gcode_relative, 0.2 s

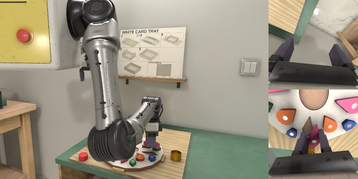R 190 -411 920, 0 0 -100, 100 8 0, 29. L 442 -76 1166, 0 0 -100, 0 100 0, 94. Base. Camera -552 -378 1290, 98 6 -18, 6 -100 1

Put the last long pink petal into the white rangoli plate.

T1 G91 G1 X-12.3 Y6.6 Z-8.7 A0.1 B-0.1 C-3.2 S0.0
